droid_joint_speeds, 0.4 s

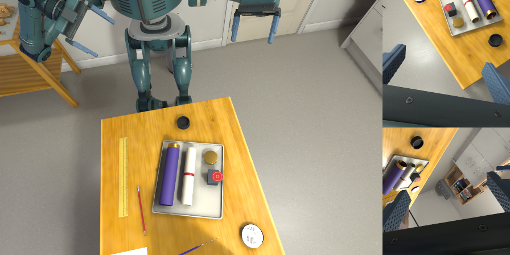R joints 48 44 -10 137 -79 89 32, 328 -109 332, 20 78 -60, -75 51 42, 110. L joints -13 65 59 136 -91 90 -10, 358 372 330, 74 -20 -64, -49 -81 -31, 110. Torso joints 328. Base. Camera 897 175 778, -45 -1 -89, 3 100 -2

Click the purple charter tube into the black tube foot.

[0.00, 0.00, 0.00, 0.00, 0.00, 0.00, 0.00, 0.00, 0.00, 0.00, 0.01, 0.00, 0.00, 0.01, 0.00, 0.00, 0.000, 0.037, 0.170, -0.123]
